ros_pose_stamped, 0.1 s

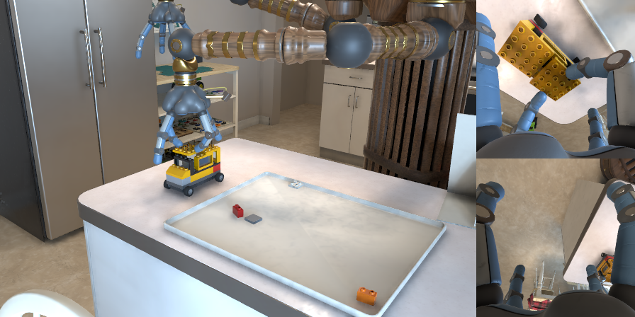R 751 -351 1233, 0 0 -100, 0 100 0, 195, tips 0 -110 179, 109 0 179, 0 109 179, -109 0 179. L 822 159 1033, -1 2 -100, -50 86 2, 53, tips 0 35 166, 126 0 173, 0 -37 168, -115 0 177. Base. Camera 1128 1309 1439, -35 -87 -35, -93 37 1
right_pose: {position: {x: 0.7515, y: -0.3512, z: 1.2326}, orientation: {x: 0.000, y: -1.000, z: 0.000, w: 0.001}}
right_gripper: {position: 0.1954}
right_thumb: {thumb_x: 0.0000, thumb_y: -0.1096, thumb_z: 0.1789}
right_index: {index_x: 0.1094, index_y: 0.0000, index_z: 0.1790}
right_middle: {middle_x: 0.0000, middle_y: 0.1094, middle_z: 0.1790}
right_ring: {ring_x: -0.1094, ring_y: 0.0000, ring_z: 0.1790}
left_pose: {position: {x: 0.8216, y: 0.1589, z: 1.0331}, orientation: {x: 0.260, y: -0.965, z: -0.011, w: 0.003}}
left_gripper: {position: 0.0525}
left_thumb: {thumb_x: 0.0000, thumb_y: 0.0351, thumb_z: 0.1664}
left_index: {index_x: 0.1258, index_y: 0.0000, index_z: 0.1731}
left_middle: {middle_x: -0.0001, middle_y: -0.0370, middle_z: 0.1677}
left_ring: {ring_x: -0.1150, ring_y: 0.0000, ring_z: 0.1772}
base: {forward: 0.0000, left: 0.0000, turn_left: 0.000}

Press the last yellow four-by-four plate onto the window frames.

right_pose: {position: {x: 0.7516, y: -0.3511, z: 1.2326}, orientation: {x: 0.000, y: -1.000, z: 0.000, w: 0.002}}
left_pose: {position: {x: 0.8208, y: 0.1587, z: 1.0272}, orientation: {x: 0.260, y: -0.965, z: -0.011, w: 0.003}}
left_gripper: {position: 0.0372}
left_thumb: {thumb_x: 0.0000, thumb_y: 0.0301, thumb_z: 0.1635}
left_index: {index_x: 0.1289, index_y: 0.0000, index_z: 0.1711}
left_middle: {middle_x: -0.0001, middle_y: -0.0304, middle_z: 0.1646}
left_ring: {ring_x: -0.1159, ring_y: 0.0000, ring_z: 0.1772}
